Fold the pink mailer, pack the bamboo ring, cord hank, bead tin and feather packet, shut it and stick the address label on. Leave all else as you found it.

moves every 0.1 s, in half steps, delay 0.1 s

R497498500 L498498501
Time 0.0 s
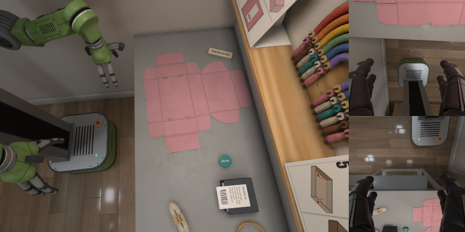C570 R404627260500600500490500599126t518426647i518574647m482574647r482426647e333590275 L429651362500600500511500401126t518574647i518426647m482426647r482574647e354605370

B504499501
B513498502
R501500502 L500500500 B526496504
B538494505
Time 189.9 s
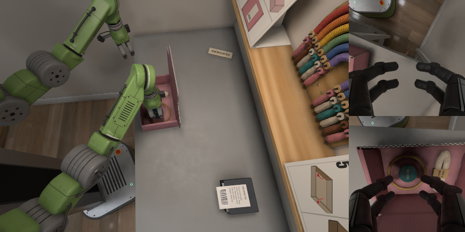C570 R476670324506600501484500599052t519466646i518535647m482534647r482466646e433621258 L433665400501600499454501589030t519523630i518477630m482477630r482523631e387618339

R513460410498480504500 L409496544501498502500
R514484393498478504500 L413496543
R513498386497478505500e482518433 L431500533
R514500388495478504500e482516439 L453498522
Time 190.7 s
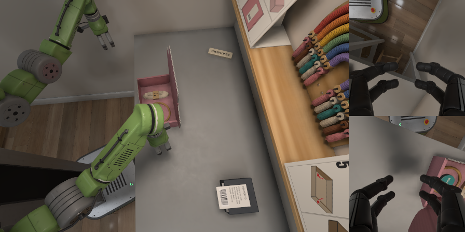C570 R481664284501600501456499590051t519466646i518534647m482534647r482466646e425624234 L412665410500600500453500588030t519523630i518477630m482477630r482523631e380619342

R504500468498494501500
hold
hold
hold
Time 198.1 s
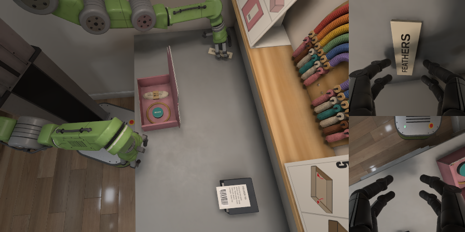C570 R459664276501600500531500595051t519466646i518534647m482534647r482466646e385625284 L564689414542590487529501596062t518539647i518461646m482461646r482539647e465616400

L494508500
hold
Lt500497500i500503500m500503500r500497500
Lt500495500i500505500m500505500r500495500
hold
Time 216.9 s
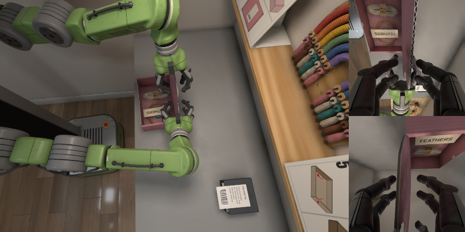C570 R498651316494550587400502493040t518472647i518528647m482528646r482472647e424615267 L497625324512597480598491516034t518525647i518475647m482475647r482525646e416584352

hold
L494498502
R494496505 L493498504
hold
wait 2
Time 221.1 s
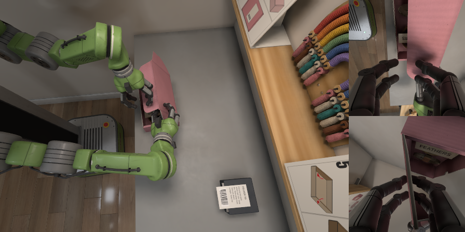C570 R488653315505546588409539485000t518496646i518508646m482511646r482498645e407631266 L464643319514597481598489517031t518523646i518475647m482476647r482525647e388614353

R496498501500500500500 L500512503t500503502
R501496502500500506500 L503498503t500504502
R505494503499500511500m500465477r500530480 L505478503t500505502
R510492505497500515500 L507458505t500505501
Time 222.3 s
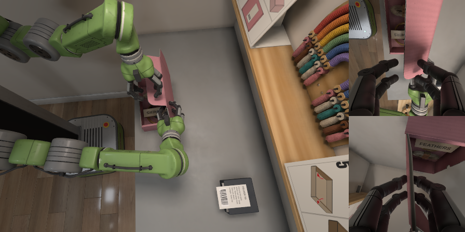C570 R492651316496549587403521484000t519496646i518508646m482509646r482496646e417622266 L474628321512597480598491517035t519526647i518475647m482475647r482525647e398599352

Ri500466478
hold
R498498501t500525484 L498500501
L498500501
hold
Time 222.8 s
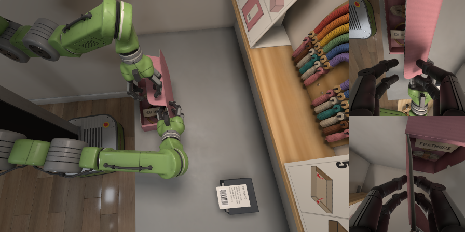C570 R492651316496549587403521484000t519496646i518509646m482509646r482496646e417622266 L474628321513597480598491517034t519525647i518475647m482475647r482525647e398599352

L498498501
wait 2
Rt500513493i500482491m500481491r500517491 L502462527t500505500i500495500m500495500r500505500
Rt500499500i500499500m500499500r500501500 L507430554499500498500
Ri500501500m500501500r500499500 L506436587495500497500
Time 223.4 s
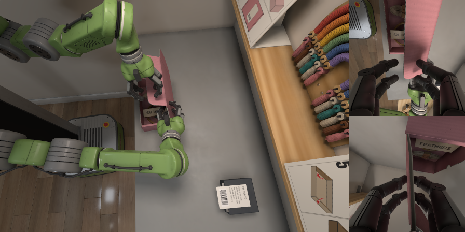C570 R492651316496549587403521484000t518496646i518509646m482509646r482496646e417622266 L475623324513597480598490517038t519527647i518473647m482473647r482527647e399594354

Rt500499500i500501500m500501500r500499500 L499472606493502495500
R497500503t500499499i500501499m500501499r500499499 L495494617492504494500
R498500501497500500500t500498499i500502499m500502499r500498499 L495502617489502493500
R499498493487502498500t500489500i500509500m500509500r500489500 L495506617489502493500
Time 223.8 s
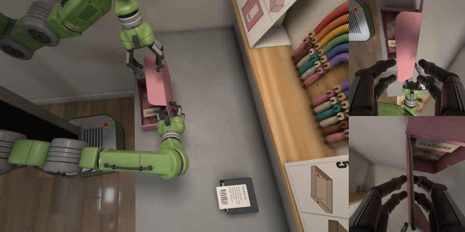C570 R492651316496549587403521484001t518493646i518511646m482511646r482494646e417622266 L475617345517595475598487516044t519530647i518470647m482470647r482530647e396594367

R500496484479504497500t500483501i500514501m500515501r500481500 L495506617492502494500
R500494482473506497500t500481501i500517501m500518501r500480501 L494504616492502494500
R502494480472506495500t500486500i500513500m500514500r500485500 L494504616492502494500
R502496480471506494500t500492500i500507500m500507500 L495508617492502494500
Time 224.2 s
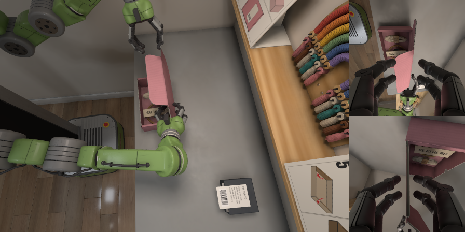C570 R493651312500561579403520484034t518475647i518526647m482526647r482476647e416622267 L475619369521592468597484516044t519530647i518470647m482470647r482530647e394596379

R500496482472506495500m500501500r500496500 L497514610492502494500
R500498482470506496500 L506544571493502495500
R502496480470506496500m500499500 L515574527
R503496479472506495500 L521596487
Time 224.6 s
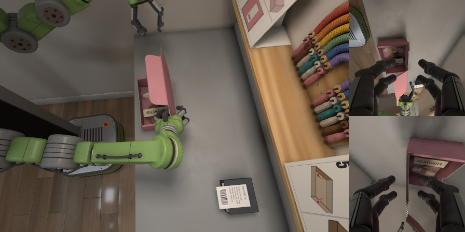C570 R494651308506576565403521484043t518470646i518530647m482530647r482470647e415621269 L476625387523590462597481515044t519530647i518470647m482470647r482530647e395602388

R502498480473506497500 L524600464
R502496480470506496500 L525604452
R500496482473506497500 L523596454
R498496489482504497500 L515562471
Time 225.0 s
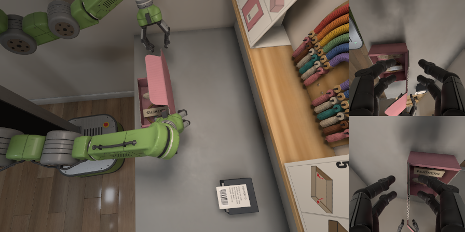C570 R495651303511587548403520485044t518470646i518530647m482530647r482470647e414620272 L481646381523590462597482515044t519530647i518470647m482470647r482530647e396614384

hold
hold
hold
hold
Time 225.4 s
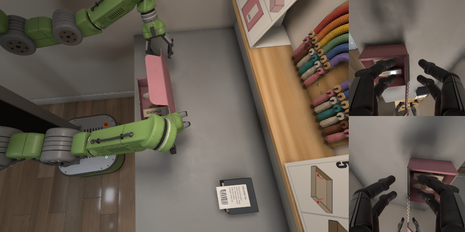C570 R495651302512590543403520485044t518470646i518530647m482530647r482470647e414620273 L483651379523590463597481515044t519530647i518470647m482470647r482530647e396616384

hold
R499500498 L497500497
R499500498 L498498494
hold
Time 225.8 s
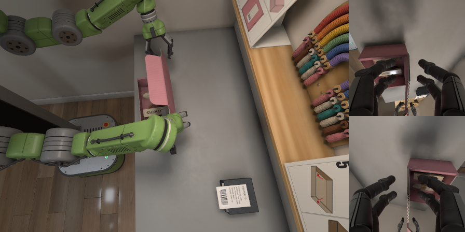C570 R495651302512590543403520485044t518470646i518530647m482530647r482470647e414620273 L483651378523590463597481515044t519530647i518470647m482470647r482530647e396616383

hold
hold
R500498500 L500500500 B499500500
R504498502 L504500502 B497499500
R510498502 L510498502 B494499501
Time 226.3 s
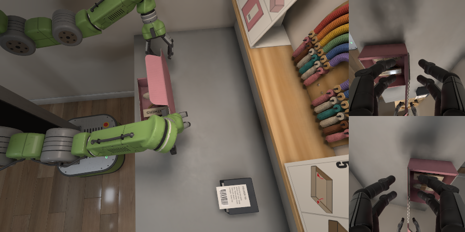C570 R495652302512590543403520485044t518470646i518530647m482530647r482470647e414620273 L483652378523590463597481515044t519530647i518470647m482470647r482530647e396616383

R514498501 L515496503 B491498502
R517498501 L520496502 B488498502
R521496503500502500500 L522496505 B487498502
R524496503 L527496503500502497500 B486498502
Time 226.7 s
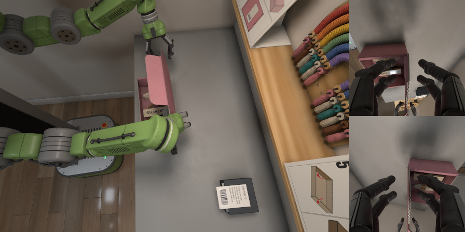C570 R495652302511590543403520484044t518470646i518530647m482530647r482470647e414617272 L483651378523590463597481516044t519530647i518470647m482470647r482530647e395613383

R524498506 L528498505 B486497502
R522500505 L527500503 B486497502
R521498503 L521498503 B488498502
R517498501 L515498503500500500500 B490498502
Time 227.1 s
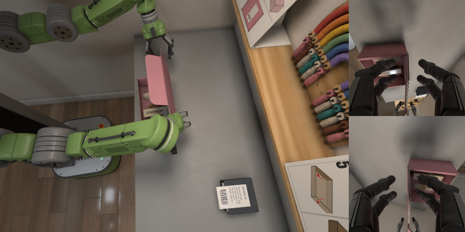C570 R495652302511590543403519484044t518470646i518530647m482530647r482470647e413613271 L483651378524590462597481515044t519530647i518470647m482470647r482530647e394610383

R511496504500502497500 L513498502 B492498501
R504498502 L507498502
hold
R499500498500500500500
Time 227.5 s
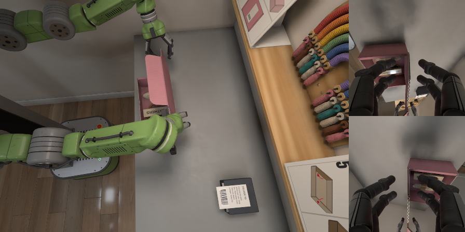C570 R495651302512589543403520485044t518470646i518530647m482530647r482470647e412612271 L483651378524590462597481515044t519530647i518470647m482470647r482530647e394608382

hold
hold
R494496500
hold
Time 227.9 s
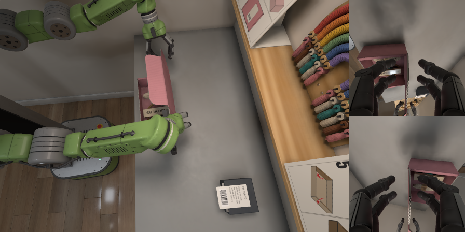C570 R495652302512589543403520485044t518470646i518530647m482530647r482470647e412612271 L483651378524590462597481515044t519530647i518470647m482470647r482530647e394608382

hold
hold
hold
R496498495500502500500t500504500i500496500m500496500r500504500 L502498496500504500500t500499500i500501500m500501500r500499500
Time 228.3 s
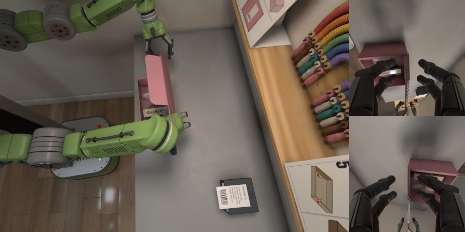C570 R495652302512589543403520485044t518470646i518530647m482530647r482470647e412612271 L483651378524590462597481515044t519530647i518470647m482470647r482530647e394608382

R493496492500504500500t500505499i500491498m500492498r500508498 L505496493502508499500t500494498i500509498m500508498r500492498
R493496492t500501500i500497500m500498500r500502500 L505496493t500497500i500503500m500503500r500497500
Rt500504500i500495500m500496500r500504500 Lt500495500i500505500m500505500r500495500
Ri500496501m500497501r500503501 Lt500497501i500504501m500503501r500496501
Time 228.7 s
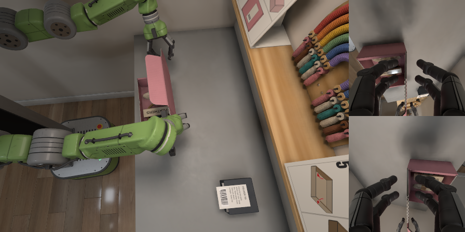C570 R495651301513589543403520486035t518474646i518525647m482525646r482475646e411613270 L484651377523590462597480512035t519526647i518475647m482474646r482526646e396607382

Rt500504500i500495500 Lt500495500i500505500m500504500
Rt500504500i500495500m500496500r500504500 Lt500495500i500505500m500505500r500495500
Rt500504500i500494500m500495500r500505500 Lt500495500i500506500m500505500r500495500
Rt500504500m500495500r500505500 Lt500495500i500505500m500505500r500494500
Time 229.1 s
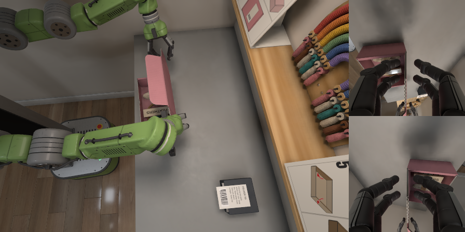C570 R495651301513589543403520486023t518479646i518519647m482521646r482480646e411613270 L484651377523590462597480512023t519520647i518481647m482480647r482520647e396607382

Rt500504500i500495500m500495500r500505500 Lt500495500i500505500m500505500r500495500
Rt500504500i500494500m500495500r500505500 Lt500495500i500506500m500505500r500494500
Rt500504500i500494500m500495500r500505500 Lt500495500i500505500m500505500r500494500
Rt500504500i500494500m500495500r500505500 Lt500495500i500506500m500505500r500495500
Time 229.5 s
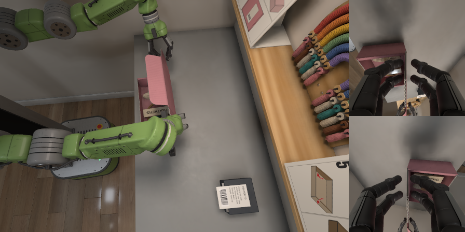C570 R495651301513589543403520486012t518484646i518512647m482515647r482485647e411613270 L484651377523590462597480512011t519514647i518487647m482485647r482514647e396607382

Rt500504501i500494500m500495500r500505500 Lt500495500i500506500m500505500r500494500
Rt500504501i500494500m500495500r500505500 Lt500495500i500506500m500505500r500494500
Rt500505500i500495499m500495500r500505500 Lt500495500i500506500m500505500r500494500
Rt500506500m500495500r500501500 Lt500495500i500501499m500505500r500499499
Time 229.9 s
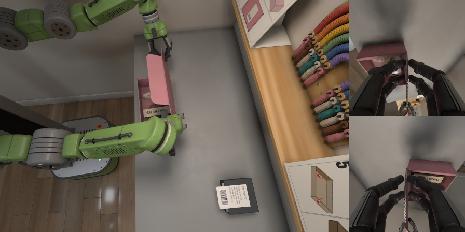C570 R495651301513589543403520486001t518489647i518507647m482509647r482490647e411613270 L484651377523590462597480512001t519508647i518491648m482491647r482508647e396607382

Rt500506500i500499500m500495500 Lt500500499m500505500
Rt500507497i500489495m500491496r500511495 Lt500490495i500517492m500514493r500484492
Rt500515491i500474485m500478487r500525486 Lt500481489i500531482m500526484r500471483
Rt500523485i500463474m500468477r500536477 Lt500475484i500537475m500533476r500463475
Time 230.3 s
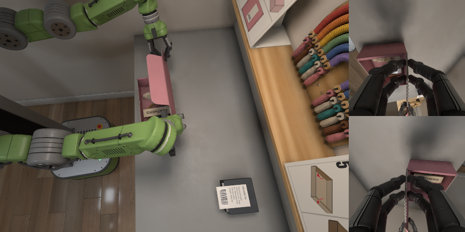C570 R495651301512589543403520486000t518492647i518506647m482506646r482492646e411613270 L484651377523590462597480512000t519507646i518493646m482494646r482507646e396607382

R496498501501504502500t500524485i500464474m500468477r500535477 L494498500499498498500t500475485i500536476m500532478r500464476
R489498499504516502500t500523486m500469479 L489498499496484498500r500465477
R483500499507532502500i500465476r500534478 L485500497493468501500
R477500501510548502500 L478502493490452501500
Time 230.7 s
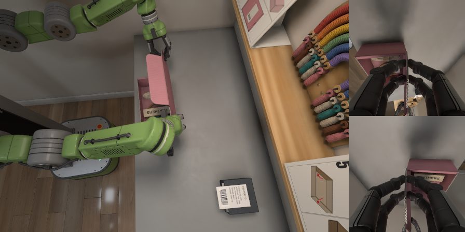C570 R494652301516589543402519498000t518493646i518505646m482505646r482493646e408616270 L483651377527589463595481523000t519506646i518494646m482494646r482506646e392610381

R474500504511560504500 L475502490487440500500
R473502505511566504500 L473502487486434499500
R474502509514568504500 L476502484486432499500
R475502514514566504500 L480504480486432502500
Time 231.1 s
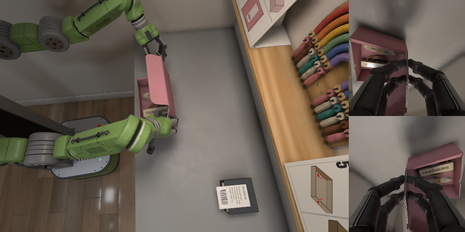C570 R489652302533586539411515542000t518492646i518504646m482506646r482493646e396626271 L479652375543586471575484564000t519506646i518494646m482493646r482506646e380621377

R477502517514566504500m500468478r500532479 L483504477486432502500
R480502520511566504500 L488502476487432500500
R483502523511568504500 L488502474487432500500
R484500524513566502500 L489500472487434498500i500535477m500533477r500467478
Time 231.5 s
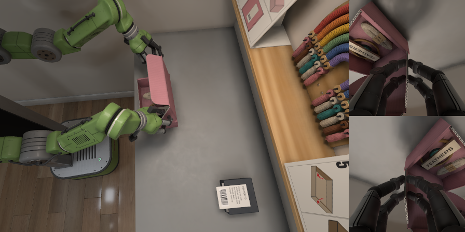C570 R486653305547584526440509580000t518492646i518504646m482506646r482493646e387632276 L477652371552584487536492593000t519506646i518494646m482493646r482506646e372627370

R485500526513566502500 L492500472487434498500
R488500526511566501500 L497500471487432498500
R491500526513564500500 L498500470489436496500
R487502519510548494500 L493504477492452491500
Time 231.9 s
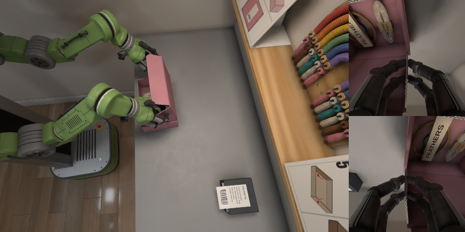C570 R484653310555583509483500599000t518492646i518504646m482506646r482493646e383633281 L476653366555583506490500599000t519506646i518494646m482493646r482506646e369628363

R482508510508530485500 L487510485496470483500
R475516505508514475500 L478516490499486474500
R470520499507504468500 L471522494502496469500
R469524498504500465500 L469526495504500465500
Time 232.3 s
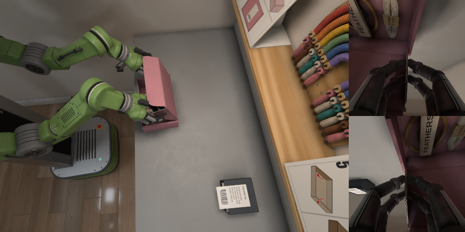C570 R480656311568573505497496600000t518492646i518504646m482506646r482493646e372640280 L473655364567573513476504597000t519506646i518494646m482493646r482506646e358635362

R472526498504500465500 L472528495506500464500
R476528497504500465500 L476530497507500465500
R479528497504498465500 L479532497505502466500
R482528497503496466500 L480532498507504468500
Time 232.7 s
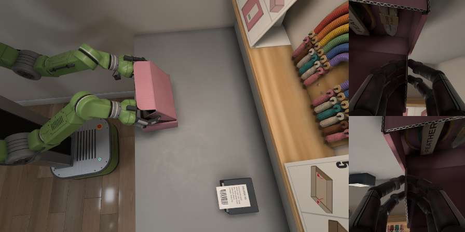C570 R476661310583555507495494600000t518492646i518504646m482506646r482493646e357649274 L468660363582554516478506597000t519506646i518494646m482493646r482506646e342645362

R483524496500492469500 L482528500509506471500
R486520493495488475500 L484522503512510477500
R491514492492488481500 L488518505513514484500
R496508495494492490500 L495512504509510492500
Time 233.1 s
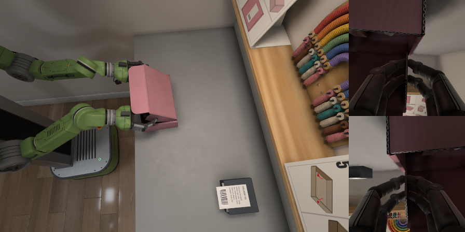C570 R473664309591540512488498599000t518492646i518504646m482505646r482493646e347653270 L466664364591539513485502599000t519506646i518494646m482493646r482506646e332649364

hold
hold
R497498500
Lt500481490i500527485m500526484r500474485
Lt500493497i500510496m500510496r500490496
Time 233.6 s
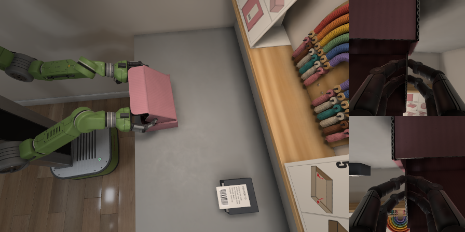C570 R473665309591539513486500599000t518492646i518504646m482505646r482493646e346653269 L466664364592538513486501599000t519506646i518494646m482493646r482506646e332649364

Lt500501500i500499500m500499500r500501500
Lt500501500m500499500
Rt500524485 Lt500501499i500498499m500498499r500501499
Lt500501499m500498499r500501499
Lt500505500i500494500m500495500r500506500
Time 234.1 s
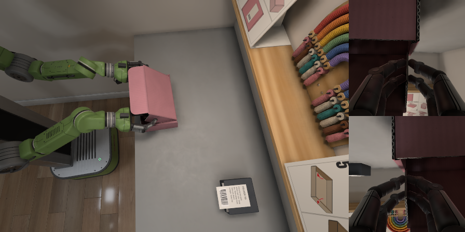C570 R473665309591539513487500599000t518492646i518505646m482505646r482493646e347653269 L466665364592538512486501599002t519509646i518491646m482491646r482509646e332649364

Lt500512500i500488501m500489501r500513500
L497498500t500518500i500486501m500487501r500516500
Lt500511500i500489500r500511500
Lt500504500m500494500
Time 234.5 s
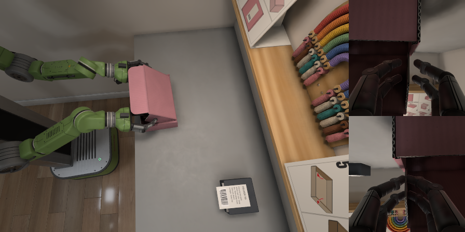C570 R473665309591539513486500599000t518492646i518504646m482506646r482493646e347653269 L466665364592538512486501599031t519525646i518479647m482479647r482523646e332649364

hold
L497498500
L486500499
L473502497
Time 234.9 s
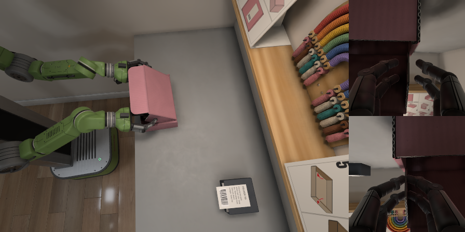C570 R473665309591539513486500599000t518492646i518504646m482506646r482493646e347653269 L465665364592538512486501599033t519525646i518476646m482477647r482524646e331649364

L461506494
L454510492
L449510493
L449508496
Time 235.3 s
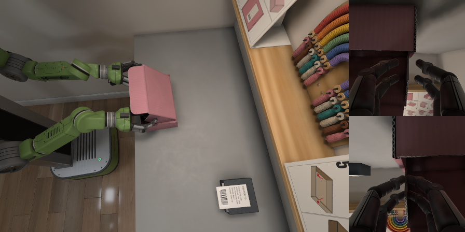C570 R473665309591539513486500599000t518492646i518504646m482506646r482493646e347653269 L456667363592538512486501599033t519524646i518476646m482476647r482524646e322650365

L458506510
L470502526
L483498551
L495496568
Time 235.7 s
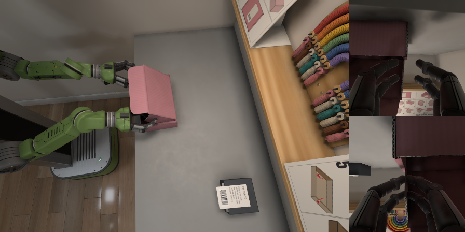C570 R473665309591539513486500599000t518492646i518504646m482506646r482493646e347653269 L449668368592538512486501599033t519524646i518476646m482476647r482524646e315649365

L517496572500502500500
L539494567500506500500
L564488559502514499500
L575484554503524503500t500503500i500497500m500496500r500503500
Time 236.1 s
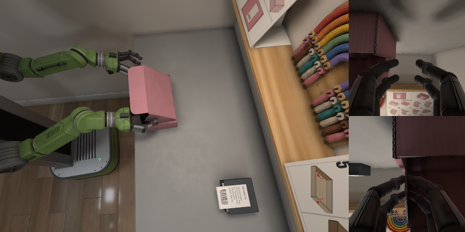C570 R473665309591539513486500599000t518492646i518504646m482506646r482493646e347653269 L457667381592538508491501600033t519524646i518476646m482476647r482524646e323649364

L570476551510540515500t500509500i500491500m500491500r500509500
L553466547519556528500t500508500m500491500
Ri500467477r500532480 L538454541524564534500
L531448536524566537500
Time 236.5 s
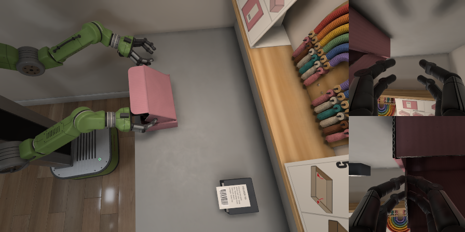C570 R473665309591539513486500599000t518492646i518505646m482506646r482493646e347653269 L469661391583553482527491596049t519533646i518468647m482468647r482532646e347644373

L523440530524566537500
L516430518527562538500
L503410485533554535500
L492394444539546530500
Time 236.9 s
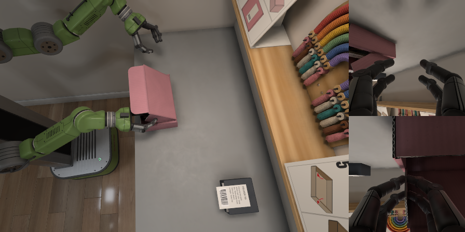C570 R473665309591539513486500599000t518492646i518505646m482505646r482493646e346653269 L472648393554576464567487573050t519533646i518467647m482467647r482533646e371625385

L484406408543540526500
L483434385543538526500
L483470370543538526500
L484494361543540526500
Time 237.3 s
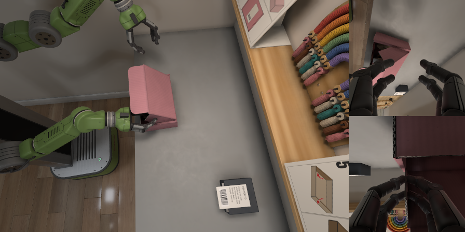C570 R473665309591539513486500599000t518492646i518505646m482506646r482493646e346653269 L468634373531592478587482546050t519533646i518467647m482467647r482533646e381611374

L484506358543540526500
L482506360542538524500
L481508361530526516500
L482514365515514508500
